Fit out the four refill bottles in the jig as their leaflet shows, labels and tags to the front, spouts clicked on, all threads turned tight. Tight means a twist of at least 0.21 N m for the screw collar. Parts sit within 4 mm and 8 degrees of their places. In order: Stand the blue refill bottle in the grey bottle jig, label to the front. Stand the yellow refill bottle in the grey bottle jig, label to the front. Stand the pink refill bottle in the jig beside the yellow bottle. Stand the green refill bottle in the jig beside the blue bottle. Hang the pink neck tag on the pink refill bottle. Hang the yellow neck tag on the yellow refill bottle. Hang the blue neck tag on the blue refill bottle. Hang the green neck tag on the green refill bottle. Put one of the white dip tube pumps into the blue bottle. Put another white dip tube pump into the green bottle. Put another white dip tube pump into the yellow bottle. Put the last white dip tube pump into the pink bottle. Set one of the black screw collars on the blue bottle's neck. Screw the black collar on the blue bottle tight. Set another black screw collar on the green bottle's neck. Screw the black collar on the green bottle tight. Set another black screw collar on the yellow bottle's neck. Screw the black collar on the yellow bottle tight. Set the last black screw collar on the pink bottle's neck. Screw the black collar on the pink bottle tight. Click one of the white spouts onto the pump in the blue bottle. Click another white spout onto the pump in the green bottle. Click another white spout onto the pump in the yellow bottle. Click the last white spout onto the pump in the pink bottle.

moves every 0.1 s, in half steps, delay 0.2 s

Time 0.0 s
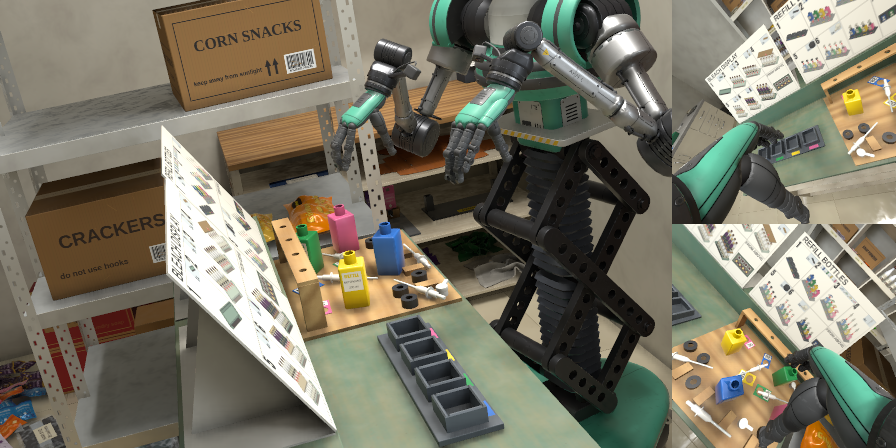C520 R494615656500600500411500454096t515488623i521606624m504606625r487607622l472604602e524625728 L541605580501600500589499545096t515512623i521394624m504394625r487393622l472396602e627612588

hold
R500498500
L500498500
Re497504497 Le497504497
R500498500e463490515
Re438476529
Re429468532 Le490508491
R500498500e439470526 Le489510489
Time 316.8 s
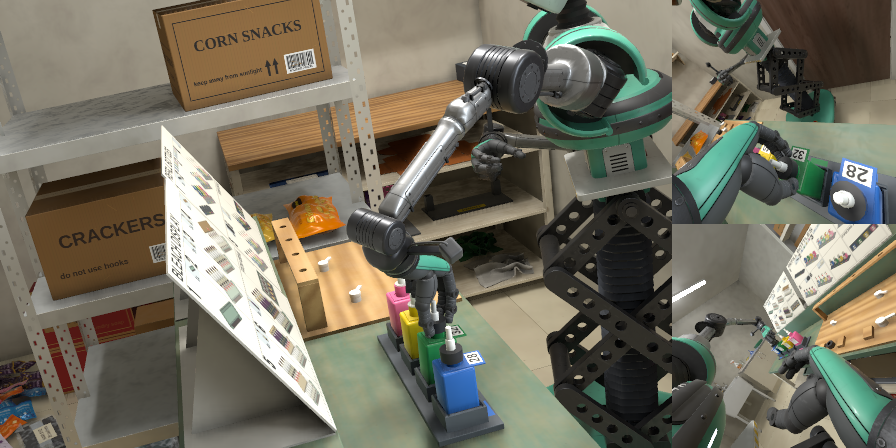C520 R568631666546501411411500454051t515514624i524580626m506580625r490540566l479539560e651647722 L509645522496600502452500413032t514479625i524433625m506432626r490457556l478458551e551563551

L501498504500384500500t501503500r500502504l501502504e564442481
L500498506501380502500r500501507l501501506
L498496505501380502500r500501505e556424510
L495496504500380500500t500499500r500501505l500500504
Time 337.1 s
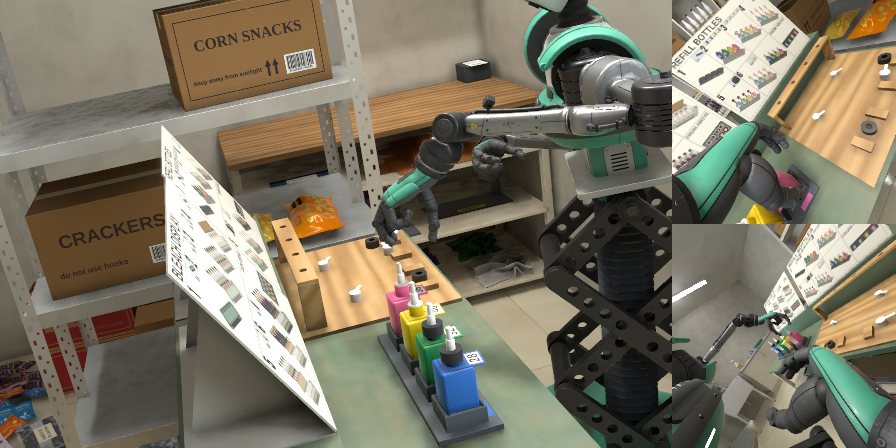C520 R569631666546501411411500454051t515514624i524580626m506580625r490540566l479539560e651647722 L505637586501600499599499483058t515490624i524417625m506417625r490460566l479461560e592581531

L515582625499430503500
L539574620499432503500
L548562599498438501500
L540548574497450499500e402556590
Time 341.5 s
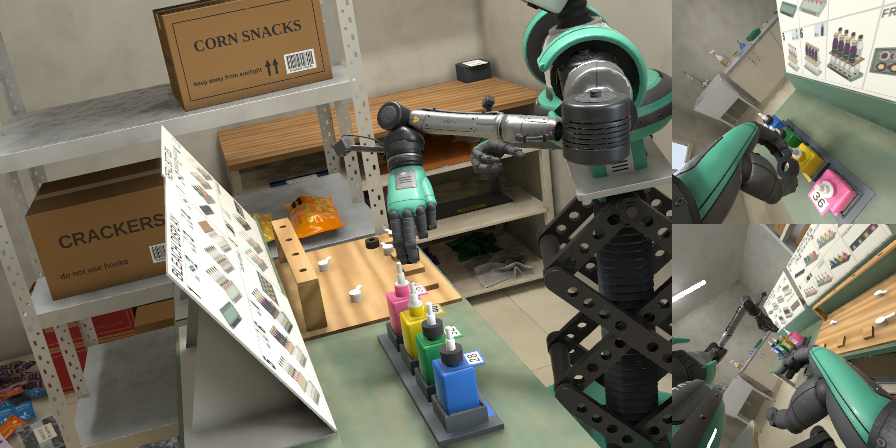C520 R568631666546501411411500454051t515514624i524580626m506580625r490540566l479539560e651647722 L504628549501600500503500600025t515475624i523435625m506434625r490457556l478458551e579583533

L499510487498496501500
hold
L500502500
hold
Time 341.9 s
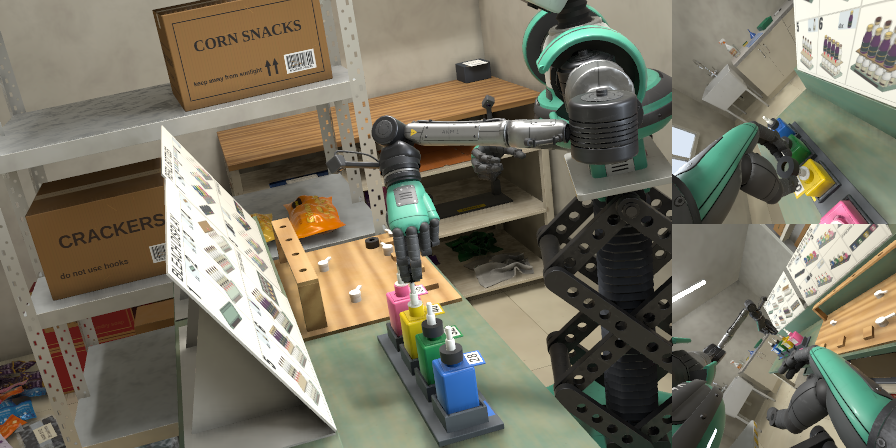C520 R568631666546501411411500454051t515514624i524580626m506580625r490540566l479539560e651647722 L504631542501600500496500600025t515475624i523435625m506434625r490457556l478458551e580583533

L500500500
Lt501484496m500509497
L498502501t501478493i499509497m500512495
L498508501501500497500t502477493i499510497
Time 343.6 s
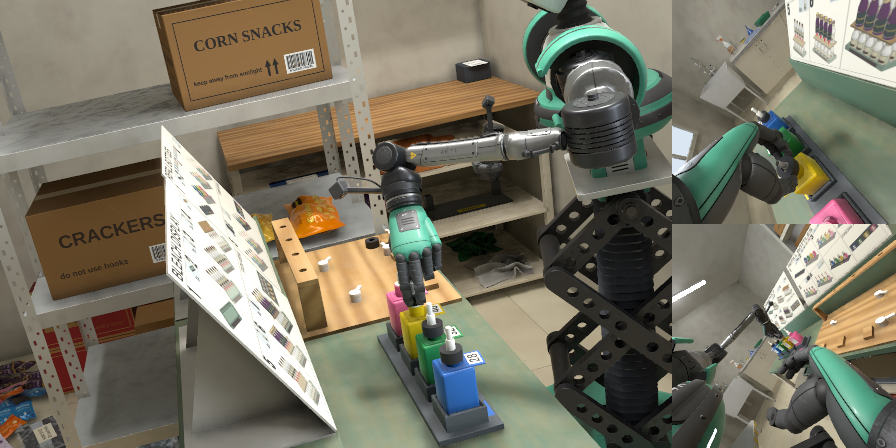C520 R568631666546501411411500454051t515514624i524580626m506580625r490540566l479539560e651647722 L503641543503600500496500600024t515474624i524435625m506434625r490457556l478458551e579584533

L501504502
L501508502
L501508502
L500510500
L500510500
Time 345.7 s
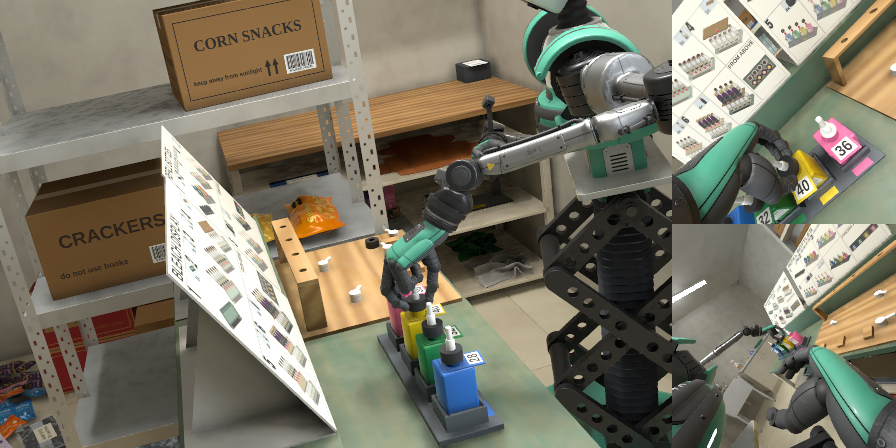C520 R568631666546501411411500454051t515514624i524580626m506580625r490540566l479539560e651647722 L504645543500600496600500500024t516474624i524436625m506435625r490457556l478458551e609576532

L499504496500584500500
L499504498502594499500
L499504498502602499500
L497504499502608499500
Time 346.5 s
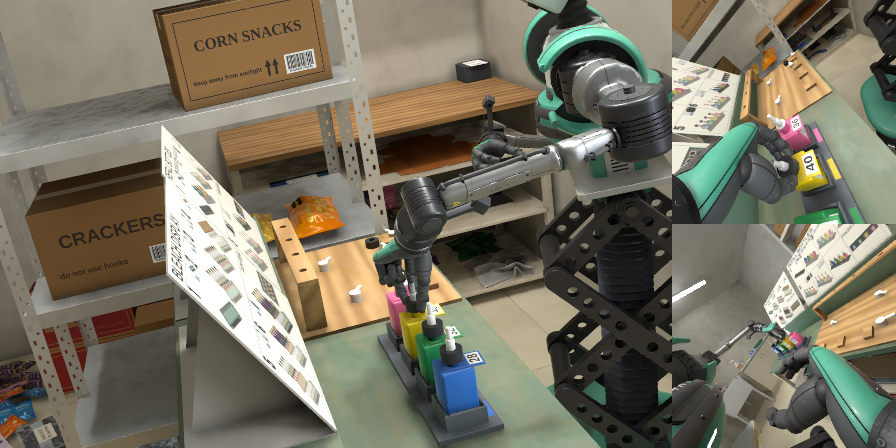C520 R568631666546501411411500454051t515514624i524580626m506580625r490540566l479539560e651647722 L504644543495600500525501403024t516474624i524436625m506435625r490457556l478458551e591583531

L502502499499558498500
L502502499499530498500
hold
hold
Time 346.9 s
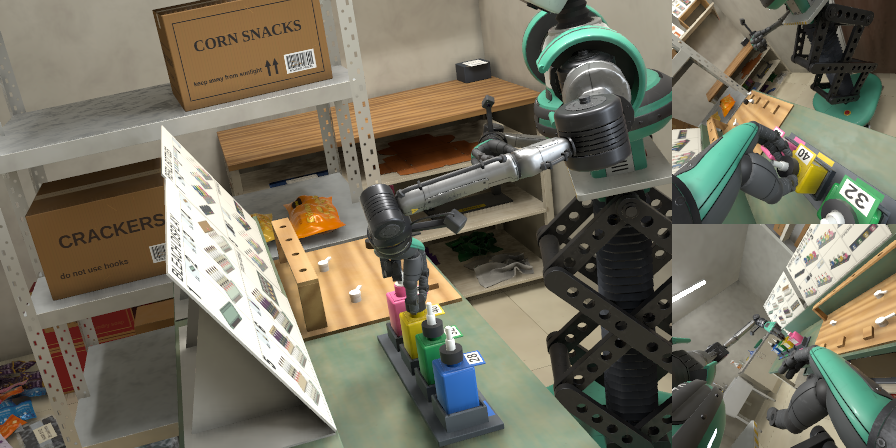C520 R568631666546501411411500454051t515514624i524580626m506580625r490540566l479539560e651647722 L504644543496600502474501404024t516474624i524436625m506435625r490457556l478458551e576585534

L500502500500502500500t501475492i498512497m500513495
L500502500500504500500t500489498i499505499m500506499
L499502498500506500500t500501500i500499500m500499500
L501502497t500501500
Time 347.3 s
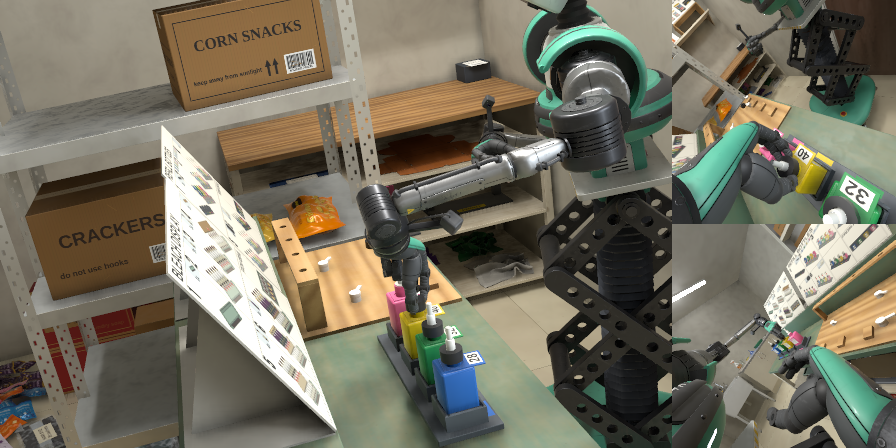C520 R568631666546501411411500454051t515514624i524580626m506580625r490540566l479539560e651647722 L504644543496600502471501404024t515474624i524436625m506434625r490457556l478458551e575585534

L502502499500482500500t500501500i500498500m500499500
L504502500499456498500t500502500i500498500m500498500
L504500500499426498500t500504500i500496500m500496500
L503498503500402500500t500508500i500491500m500490500r500501502l500501501
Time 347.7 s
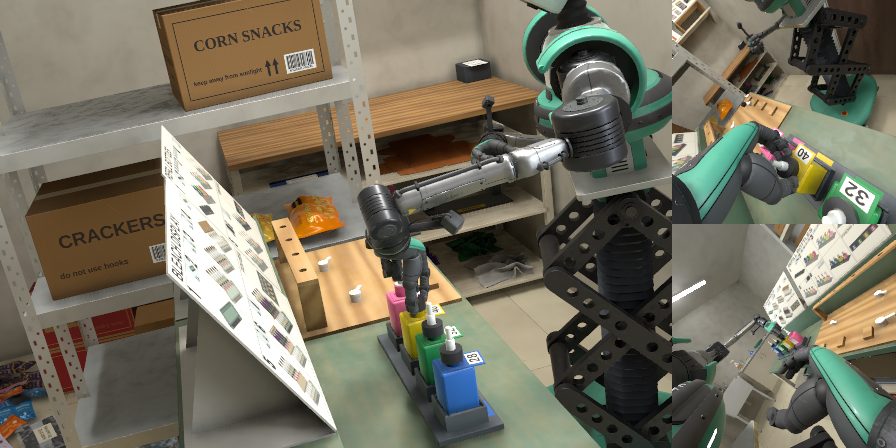C520 R568631666546501411411500454051t515514624i524580626m506580625r490540566l479539560e651647722 L504644543496600502477501403029t515477625i524433625m506432625r490457556l478458551e575585534

L501496504501390502500t500506500r500502506l500502505e606488486
L500496506503388501500m500495500r500502504l500501504
L498496505503386501500i499498500r500502507l501501506
L498498505501388502500
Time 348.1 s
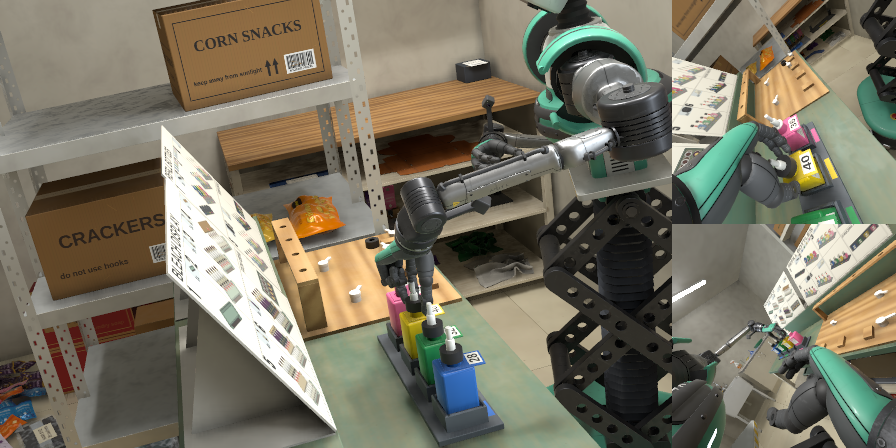C520 R568631666546501411411500454051t515514624i524580626m506580625r490540566l479539560e651647722 L505645543497600498542500409044t515483625i524425625m506423625r490458559l478460554e591583531

L497498503501402502500r500501505l501501504
L497498503501416502500i500499500r500500502l500500502
L497498503501424502500t500499500e512450508
L497498503501426502500
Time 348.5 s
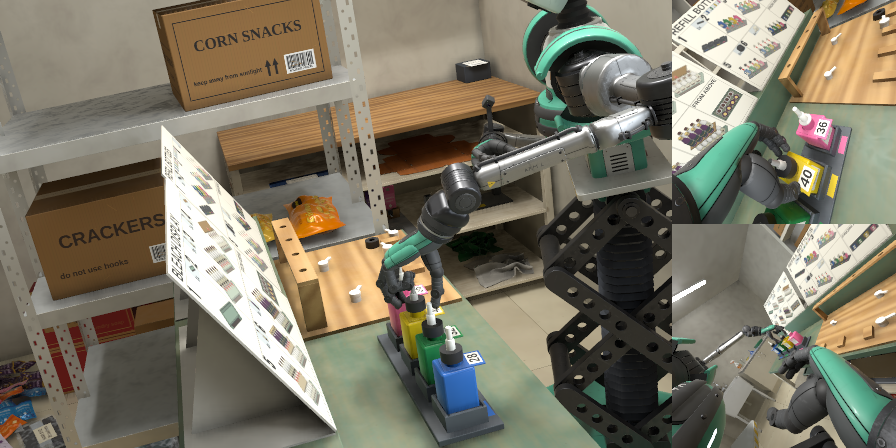C520 R568631666546501411411500454051t515514624i524580626m506580625r490540566l479539560e651647722 L504645543500600498592499460045t515484625i523424625m506423625r490460565l479461559e606577532

L497498503501428502500
L496498501500426500500
L496498500500416500500
L493498498501402502500
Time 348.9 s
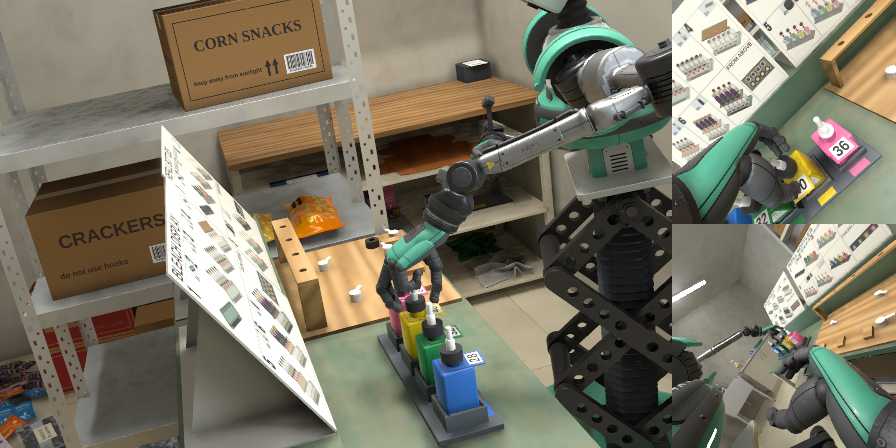C520 R568631666546501411411500454051t515514624i524580626m506580625r490540566l479539560e651647722 L504645543500600497599500511045t515483625i524423625m506423625r490460566l478461559e607569533

L494498496501392502500
L494498496500388500500
L496500495500386500500
L499500496500388500500
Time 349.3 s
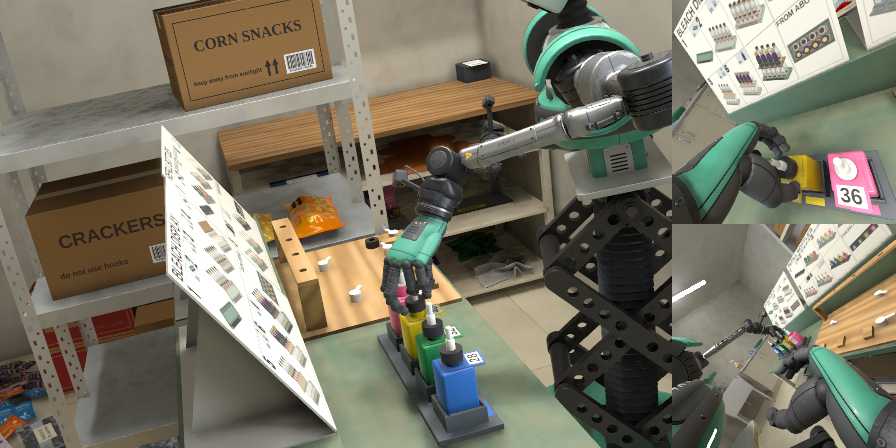C520 R568631666546501411411500454051t515514624i524580626m506580625r490540566l479539560e651647722 L503644543500600499570501571045t515483625i524423625m506423625r490460566l478461559e600573532

L503500497499404498500
L506500498499426498500
L504500500499456498500
L503500501
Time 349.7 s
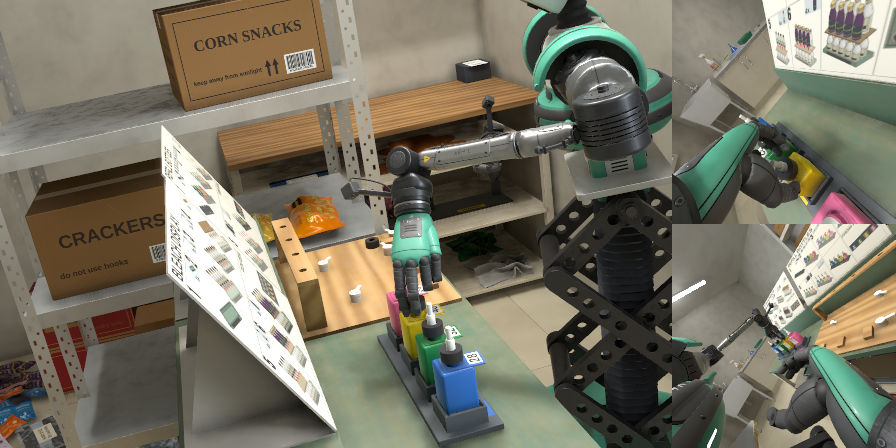C520 R568631666546501411411500454051t515514624i524580626m506580625r490540566l479539560e651647722 L503644542500600499502501600045t515483625i524423625m506423625r490460566l478461559e580583533

hold
hold
L500500500501498497500t500495500i500504500m500505500
L501500502501494497500i500505500
Lt500495500m500505500
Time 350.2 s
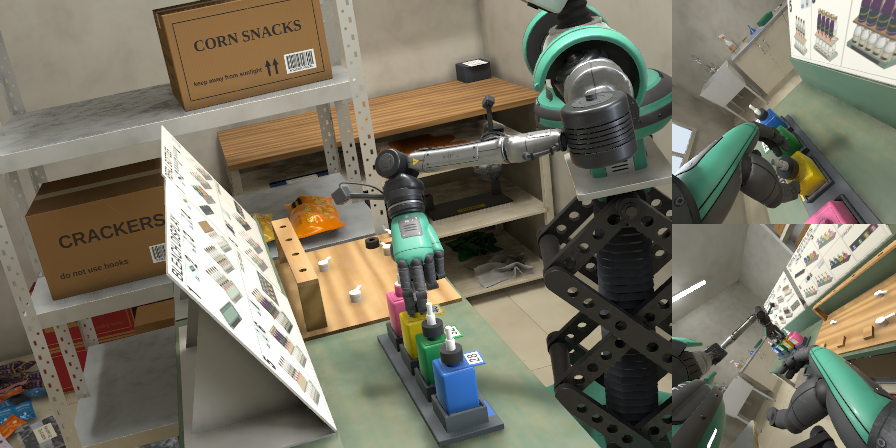C520 R568631666546501411411500454051t515514624i524580626m506580625r490540566l479539560e651647722 L503644542500600499494501600045t515483625i524423625m506423625r490460566l478461559e578584533

Lt499495500i500505500m500505500
Li500504500m500505500
Lt500495500i500504500m500505500
Lt500495500i500504500m500505500
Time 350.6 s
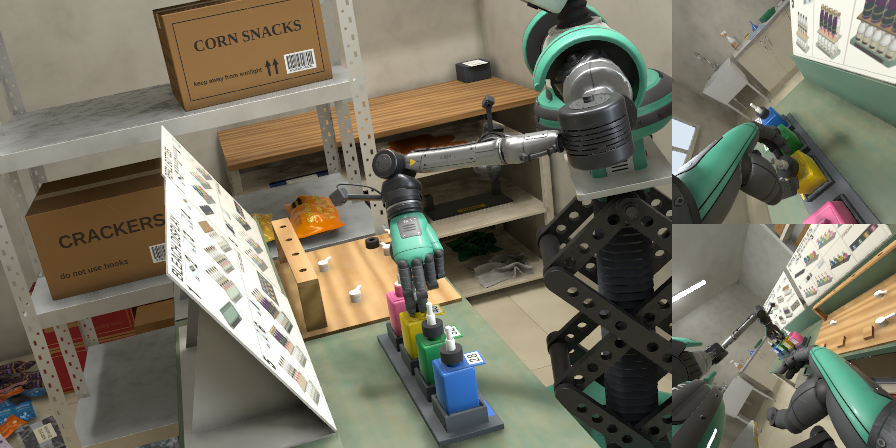C520 R568631666546501411411500454051t515514624i524580626m506580625r490540566l479539560e651647722 L503644543502600500492500600034t515477625i524429625m506429625r490460566l478461559e578585533

Lt500500499i500504500m501500500
Li500505500
Lt501487497i499504499m500506498
L500502500t502475493i499508497m499511496r500500497l501500497
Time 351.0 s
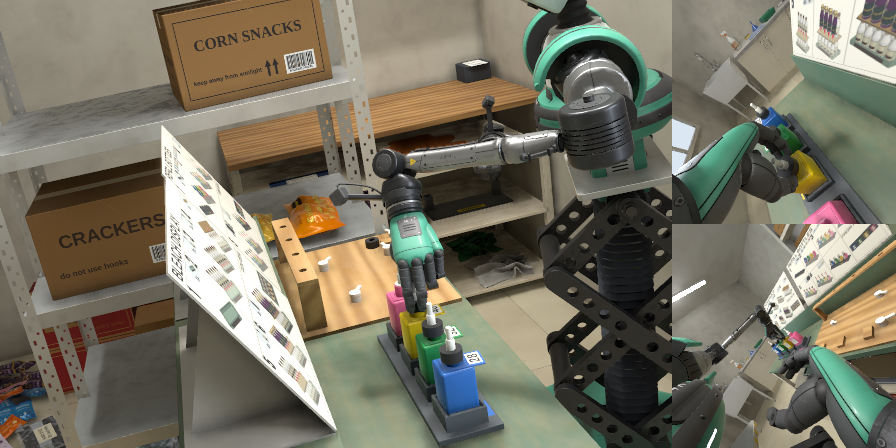C520 R568631666546501411411500454051t515514624i524580626m506580625r490540566l479539560e651647722 L503644543502600500492500600028t515476625i524433625m506432626r490460566l478461559e578585533

Lt502478495i499506498m499509497
Lt502479494i499508497m500510496r500500497
L500502500500504500500t502479494i499509498m500511496r500500497l501500498
L502502499500522500500l500500498
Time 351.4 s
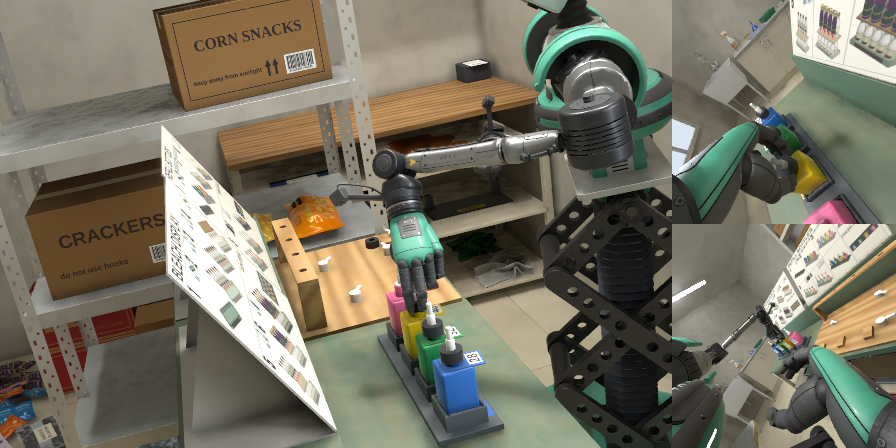C520 R568631666546501411411500454051t515514624i524580626m506580625r490540566l479539560e651647722 L503644543502600500492500600025t515473624i524434625m506433625r490460563l479461557e578585533

L504502499500544500500r500500497l500500498
L506502498502572499500t502476492i498510497m500513495r500500497l500500498e566470487
L503502497502596499500t502473491i498512496m499514495l500499498
L503504497503608501500t502470489i498513496m499515494r500499498l500499498
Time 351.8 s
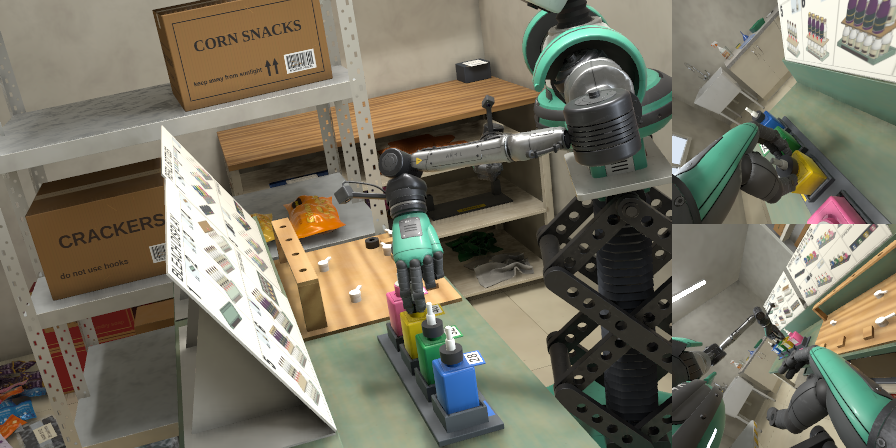C520 R568631666546501411411500454051t515514624i524580626m506580625r490540566l479539560e651647722 L504644543501600499506500600025t516473624i524434625m506433625r490460560l479461555e581583533

L504504499501612502500t501470489l500499498
L504504499501612502500r500499499e585462507
L504504499500610500500r499499499l500499499
L503504497503594501500e529456512
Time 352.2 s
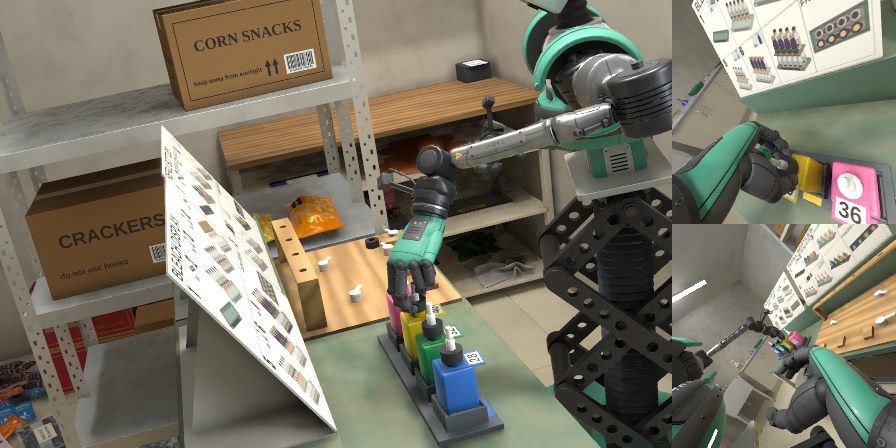C520 R568631666546501411411500454051t515514624i524580626m506580625r490540566l479539560e651647722 L504645542502600499569499573024t517473624i524434625m505434625r490460558l479460552e598574532

L500504496503578501500e504450511
L500504494501568502500t500471489i498513496r500499499
L500504494501568502500
L500504494501568502500
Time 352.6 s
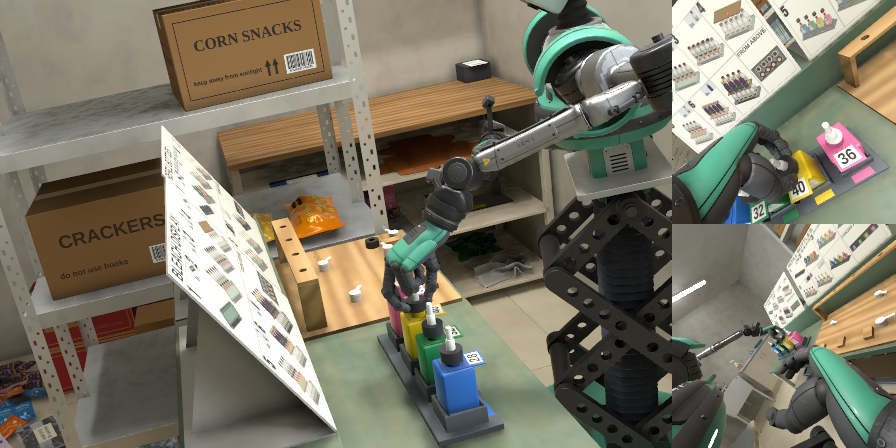C520 R568631666546501411411500454051t515514624i524580626m506580625r490540566l479539560e651647722 L504645543502600499599498514024t517473624i524434625m505433625r490459557l478459551e605566534

L499504496500568500500
L499504496500578500500
L497504499502594499500
L497504499502608499500t499471489r500499499
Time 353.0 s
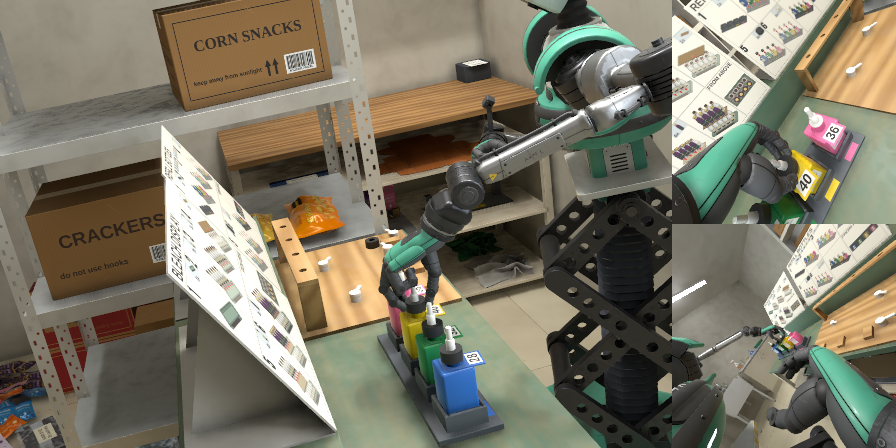C520 R568631666546501411411500454051t515514624i524580626m506580625r490540566l479539560e651647722 L504645542500600499592499462024t517473624i524434625m505433625r490458556l478459551e604572532

L497504499502612499500
L497504499500612500500
L497504499500612500500
L500504500500600500500
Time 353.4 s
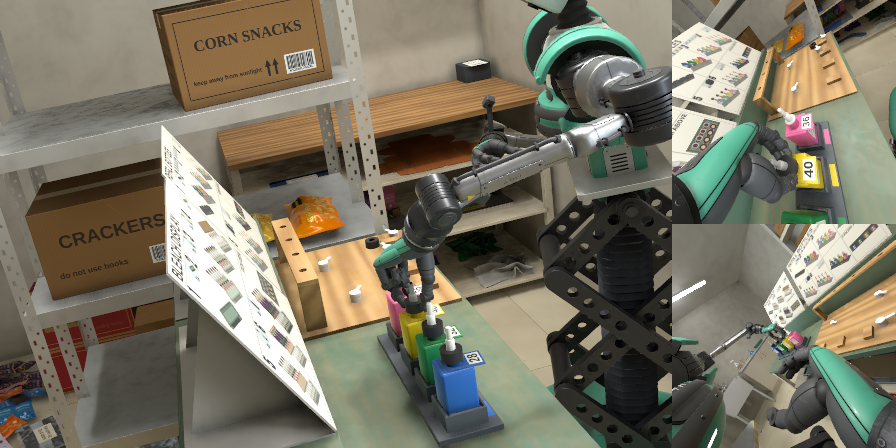C520 R568631666546501411411500454051t515514624i524580626m506580625r490540566l479539560e651647722 L504645543499600500552500415024t516473624i524434625m505433625r490457556l478459551e594579531

L502502499501580497500
L501502497499552498500
L501502497499526498500t499471490
hold
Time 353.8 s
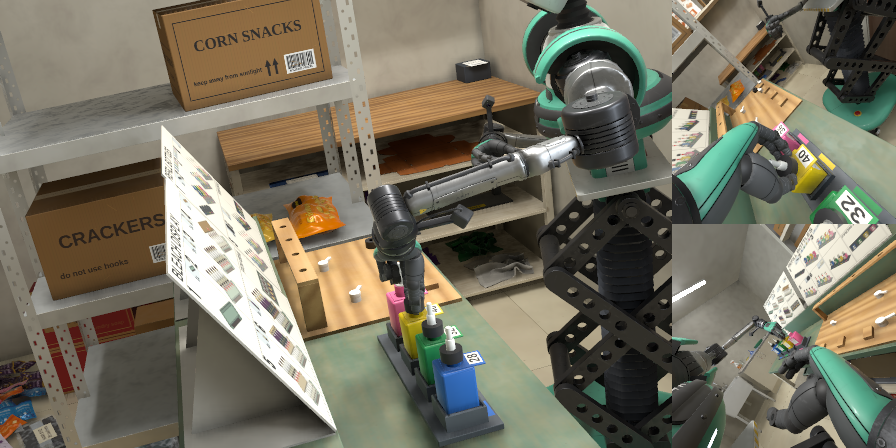C520 R568631666546501411411500454051t515514624i524580626m506580625r490540566l479539560e651647722 L504645543498600501487501401024t515473624i524434625m505433625r490457556l478459551e577585533

hold
hold
L498502501500502500500t501478493i499510497m500512496
L498502501500504500500t500492498i500503499m500504499
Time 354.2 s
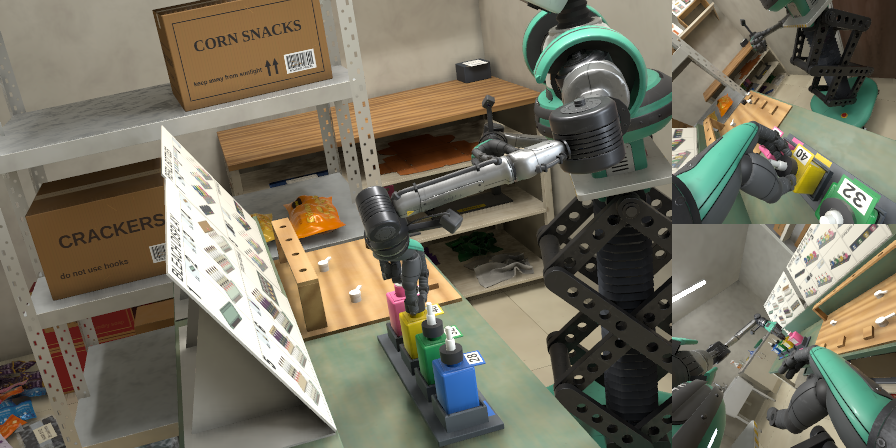C520 R568631666546501411411500454051t515514624i524580626m506580625r490540566l479539560e651647722 L504645542499600501476501403024t513473624i524435625m505433625r490457556l478459551e574586534

L499502498500506500500t500501500i500499500m500499500
L499502498500502500500t500501500i500499500m500499500
L502502499500482500500t500502500i499498500m500498500
L503500501500456500500t500502500i500498500m500498500
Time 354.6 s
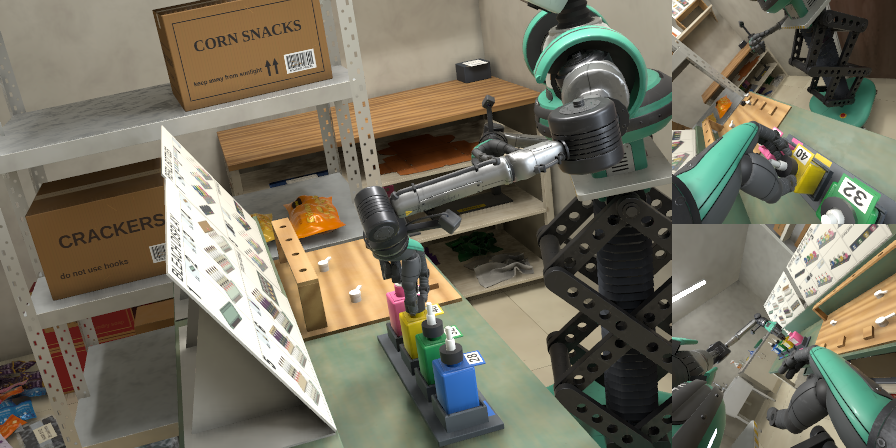C520 R568631666546501411411500454051t515514624i524580626m506580625r490540566l479539560e651647722 L504645542499600501473501404027t514474624i524433625m505431626r490457556l478459551e574586535

L504500500500426500500t500506500i500494500m500495500r500501501l500501501
L503498503500404500500t501509500i500491500m500492500r500501502l500501504
L504496505501392502500t501507500i500493500m501494500r500502506l500501503e600468486
L500496506501388502500m501497500r500501504l501501506
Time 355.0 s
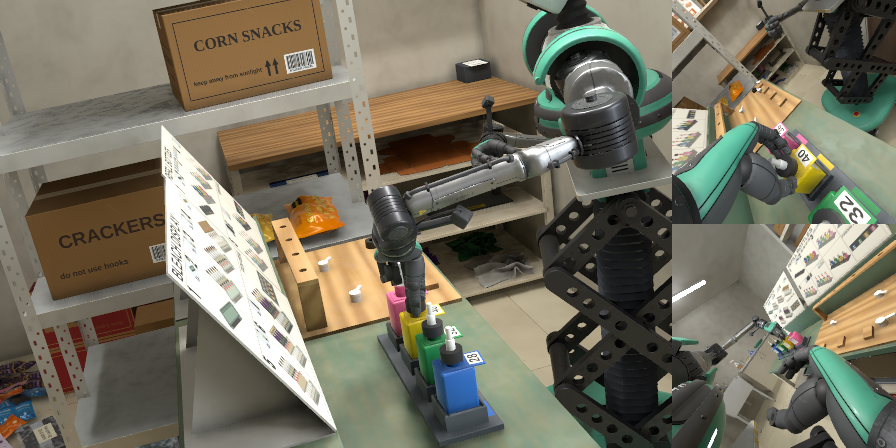C520 R568631666546501411411500454051t515514624i524580626m506580625r490540566l479539560e651647722 L504645543499600500500500400032t514477624i524430625m505428626r490457556l478459551e581584533

L498498505501388502500l501501504
L500500504501392502500r500502503l501501504
L497496503501406502500r500502503l500500502
L497496503501420502500r500501503
